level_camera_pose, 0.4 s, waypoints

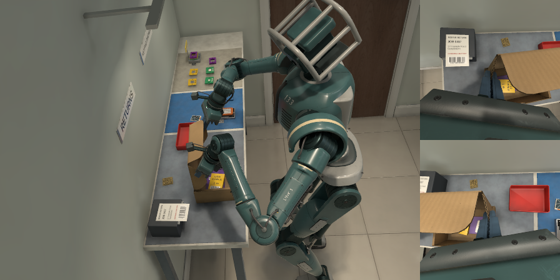R -183 1106 1188, -52 85 -11, -21 0 98, 2. L -189 1105 957, -50 85 18, 34 0 94, 2. Base. Camera 1285, -9 70 71, 99 13 0
R454777547448585489479500598002 L453776489450585518534500594002 B500500500

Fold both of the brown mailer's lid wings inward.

R454777546448585490482500598000 L453776491448585512523500597000
